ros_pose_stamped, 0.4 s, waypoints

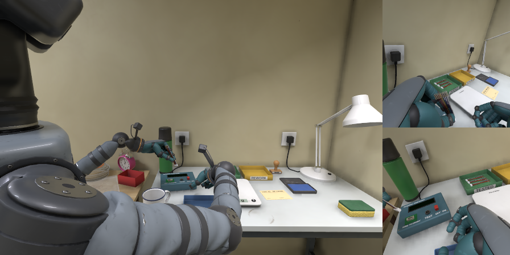R 557 114 93, -30 68 -67, 94 35 -6, 14, tips 17 26 107, 17 68 108, 6 43 74, -10 40 66, -21 39 60. L 531 214 182, 37 -68 -63, -93 -32 -20, 0, tips 15 -40 124, 17 -52 125, 6 -46 62, -10 -43 56, -22 -42 51. Camera 54 -381 471, 69 70 -20, 71 -70 0
right_pose: {position: {x: 0.5570, y: 0.1142, z: 0.0930}, orientation: {x: -0.531, y: -0.744, z: -0.209, w: 0.348}}
right_gripper: {position: 0.0144}
right_thumb: {thumb_x: 0.0172, thumb_y: 0.0260, thumb_z: 0.1066}
right_index: {index_x: 0.0175, index_y: 0.0676, index_z: 0.1079}
right_middle: {middle_x: 0.0062, middle_y: 0.0431, middle_z: 0.0738}
right_ring: {ring_x: -0.0097, ring_y: 0.0404, ring_z: 0.0659}
right_little: {little_x: -0.0211, little_y: 0.0388, little_z: 0.0599}
left_pose: {position: {x: 0.5313, y: 0.2142, z: 0.1816}, orientation: {x: 0.711, y: -0.558, z: 0.393, w: 0.170}}
left_gripper: {position: 0.0000}
left_thumb: {thumb_x: 0.0155, thumb_y: -0.0399, thumb_z: 0.1241}
left_index: {index_x: 0.0165, index_y: -0.0520, index_z: 0.1254}
left_middle: {middle_x: 0.0062, middle_y: -0.0455, middle_z: 0.0624}
left_ring: {ring_x: -0.0099, ring_y: -0.0431, ring_z: 0.0559}
left_little: {little_x: -0.0219, little_y: -0.0420, little_z: 0.0506}

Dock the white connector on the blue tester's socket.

right_pose: {position: {x: 0.5570, y: 0.1142, z: 0.0931}, orientation: {x: -0.531, y: -0.744, z: -0.209, w: 0.348}}
right_gripper: {position: 0.0145}
right_thumb: {thumb_x: 0.0171, thumb_y: 0.0259, thumb_z: 0.1066}
right_middle: {middle_x: 0.0062, middle_y: 0.0431, middle_z: 0.0739}
right_ring: {ring_x: -0.0098, ring_y: 0.0403, ring_z: 0.0654}
right_little: {little_x: -0.0209, little_y: 0.0387, little_z: 0.0599}
left_pose: {position: {x: 0.5471, y: 0.2425, z: 0.1588}, orientation: {x: 0.844, y: -0.411, z: 0.324, w: 0.117}}
left_thumb: {thumb_x: 0.0181, thumb_y: -0.0480, thumb_z: 0.1214}
left_index: {index_x: 0.0185, index_y: -0.0441, index_z: 0.1226}
left_middle: {middle_x: 0.0062, middle_y: -0.0455, middle_z: 0.0623}
left_ring: {ring_x: -0.0100, ring_y: -0.0433, ring_z: 0.0559}
left_little: {little_x: -0.0216, little_y: -0.0420, little_z: 0.0505}
